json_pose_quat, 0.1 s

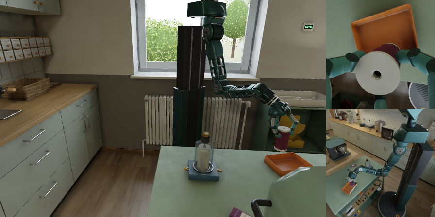R 601 26 173, 37 4 -93, -85 -39 -35, 50, tips 0 -33 151, 29 17 152, -28 16 152. Base. Camera 1041 -959 640, -80 49 -35, 53 85 0
{"arm": {"position": [0.601, 0.026, 0.173], "rotation": [0.120, -0.821, 0.539, -0.146], "gripper": 0.050, "thumb": [0.000, -0.033, 0.151], "index": [0.029, 0.017, 0.152], "middle": [-0.028, 0.016, 0.152]}, "base": [0.000, 0.000, 0.000]}

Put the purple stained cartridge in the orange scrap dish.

{"arm": {"position": [0.639, 0.009, 0.156], "rotation": [0.116, -0.805, 0.562, -0.152], "gripper": 0.035, "thumb": [0.000, -0.021, 0.147], "index": [0.008, 0.005, 0.143], "middle": [-0.007, 0.011, 0.144]}}
